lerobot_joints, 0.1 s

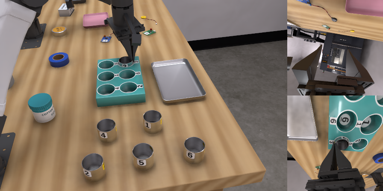R joints 45 40 68 68 86 -60, 387 -9 42, 0 10 -99, -97 -26 -3, 2. L joints -10 -36 150 9 70 -11, 352 300 109, 83 -20 -51, 22 98 -2, 75. Camera 330 -669 439, 10 77 -63, 99 -16 -4
{"right_j1.pos": 45.1, "right_j2.pos": 40.0, "right_j3.pos": 67.7, "right_j4.pos": 68.1, "right_j5.pos": 85.9, "right_j6.pos": -59.7, "right_grip.pos": 2, "left_j1.pos": -9.7, "left_j2.pos": -36.2, "left_j3.pos": 149.9, "left_j4.pos": 9.4, "left_j5.pos": 70.3, "left_j6.pos": -10.8, "left_grip.pos": 100}

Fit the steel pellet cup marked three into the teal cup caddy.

{"right_j1.pos": 45.1, "right_j2.pos": 40.2, "right_j3.pos": 67.6, "right_j4.pos": 68.3, "right_j5.pos": 85.9, "right_j6.pos": -59.6, "right_grip.pos": 23, "left_j1.pos": -9.7, "left_j2.pos": -36.2, "left_j3.pos": 149.9, "left_j4.pos": 9.4, "left_j5.pos": 70.3, "left_j6.pos": -10.8, "left_grip.pos": 100}
